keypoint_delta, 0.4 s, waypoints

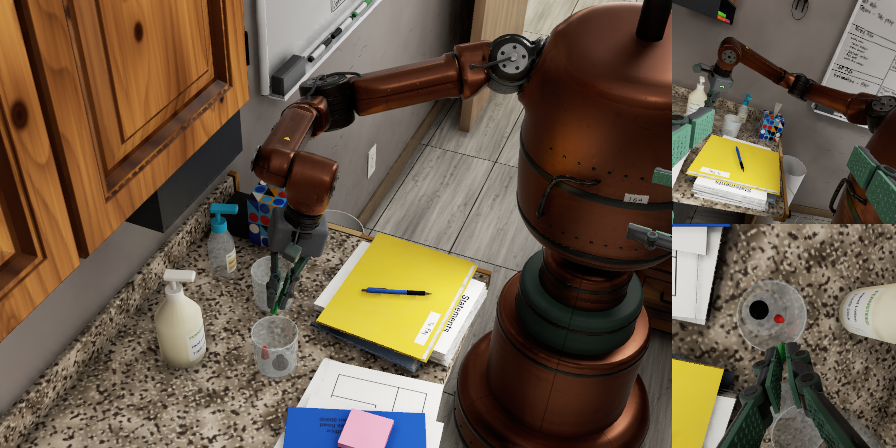R -98 1056 1074, -26 96 -7, -96 -26 -12, 8. L 492 795 1029, -86 7 51, 50 -8 86, 138. Camera 1192, 1 63 77, 100 -1 0

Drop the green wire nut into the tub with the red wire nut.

R488504463522502536535510549 L500500500
